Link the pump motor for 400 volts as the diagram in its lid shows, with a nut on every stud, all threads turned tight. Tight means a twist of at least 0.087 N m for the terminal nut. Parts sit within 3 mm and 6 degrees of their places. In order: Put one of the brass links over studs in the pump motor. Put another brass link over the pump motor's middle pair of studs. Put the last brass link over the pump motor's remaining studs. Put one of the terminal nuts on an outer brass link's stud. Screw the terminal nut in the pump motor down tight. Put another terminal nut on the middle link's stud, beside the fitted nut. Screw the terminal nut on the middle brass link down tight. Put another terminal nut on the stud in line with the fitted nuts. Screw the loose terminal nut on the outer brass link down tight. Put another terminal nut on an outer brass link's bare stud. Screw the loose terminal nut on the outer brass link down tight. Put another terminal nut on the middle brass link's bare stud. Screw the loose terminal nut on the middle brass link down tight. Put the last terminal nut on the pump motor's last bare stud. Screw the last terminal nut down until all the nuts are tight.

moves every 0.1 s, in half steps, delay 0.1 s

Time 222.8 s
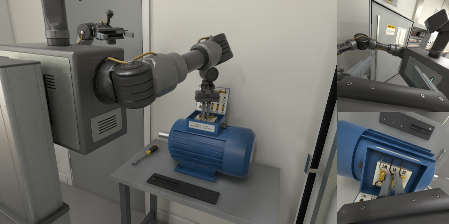C519 R547597527500600500402500522009e541511468 L448502503553507415415506448110e370548559

R498498499500616500500
R498498499500608500506e502506499
R498498499500572500500
R498498499500522500500
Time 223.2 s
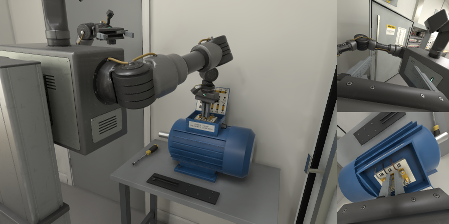C519 R547597527500600500438500579009e541513468 L448502503553507415415506448110e370548559

R500498500500460500500
R501500498500412500500e497478497
R501500498500388500500
R500500500499386502500
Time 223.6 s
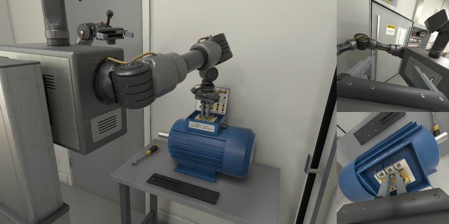C519 R547597527500600500410500543015e540509468 L448502503553507415415506448110e370548559

R500500500499384502500
R500500500500386500500e499492498
R500498500502384501500e503498497
R501500498500386500500e500500500
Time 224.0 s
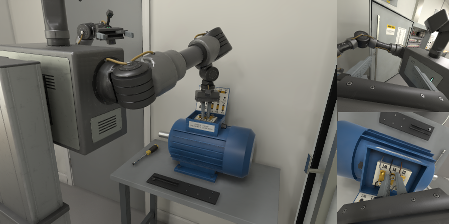C519 R547597527500600500404500471015e539508468 L447502503553507415415506448110e370548559

R501500498500384500500e500500500
R498500499500384500500
R500500500500384500500e498498501
R500500500500384500500e503504497
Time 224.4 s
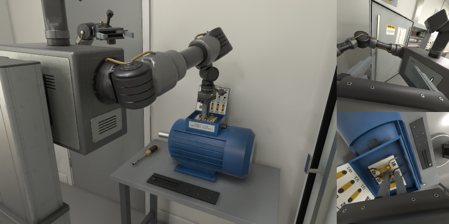C519 R547597527500600500468500405015e539507468 L448502503553507415415506448110e370548559

R500500500502386501500
R500500500500384500500e501498498
R500500500500384500500e500502500
R500500500500386500500e503504497
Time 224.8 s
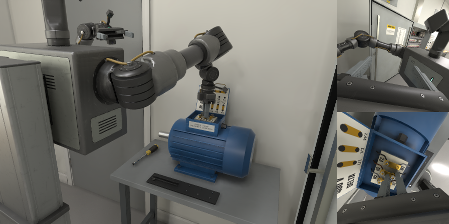C519 R547597527500600500539500408015e539507468 L448502503553507415415506448110e370548559

R500500500500384500500e501500498
R500500500500384500500e501498498
R500498500500386500500e501498498
R500500500500392500493e501500498
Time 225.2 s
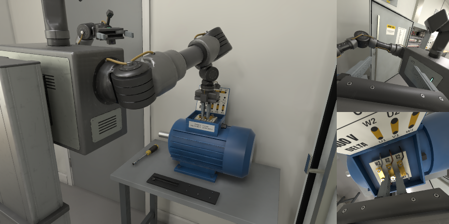C519 R547597527500600500594500467015e539507468 L448502503553507415415506448110e370548559

R500500500500428500500
R500500500500468500500
hold
hold
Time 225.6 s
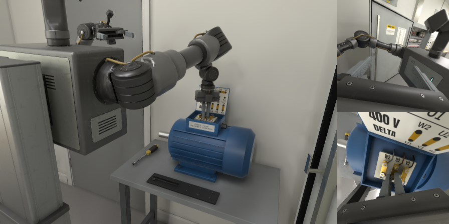C519 R547597527500600500599500510010e539507468 L448502503553507415415506448110e370548559

R498498499500500500497
hold
hold
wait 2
R498498499502548501500
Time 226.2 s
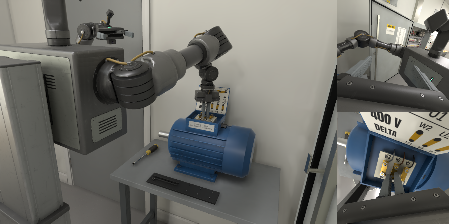C519 R547597527500600500599500510009e539507468 L448502503553507415415506448110e370548559

R498498499502594501500
R498498499500614500500
R500498500500616500500
R498498499500616500500e504512499
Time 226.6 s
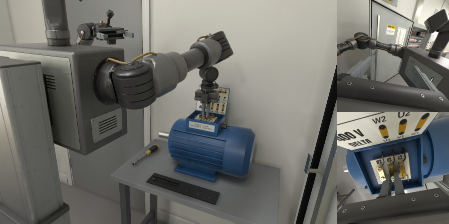C519 R547597527500600500580500440009e541511468 L448502503553507415415506448110e370548559

R498498499500616500500e500500500
R498498499500616500500e498494499
R498498499500616500500
R498498499500614500500e500502500
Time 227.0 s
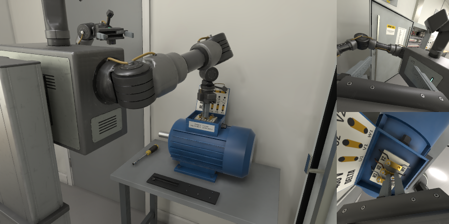C519 R547597527500600500509500400009e541512468 L448502503553507415415506448110e370548559

R498498499500616500500e498492499
R498498499500616500500
R498498499500614500500e503502497
R498498499499616502500e501498498
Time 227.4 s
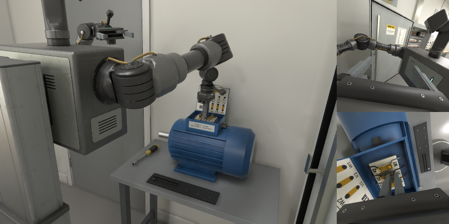C519 R547597527500600500425500434009e541512468 L448502503553507415415506448110e370548559

R498498499500616500500e498494499
R498498499500616500500e500500500
R498498499500614500500e503502497
R498498499500616500500e501498498
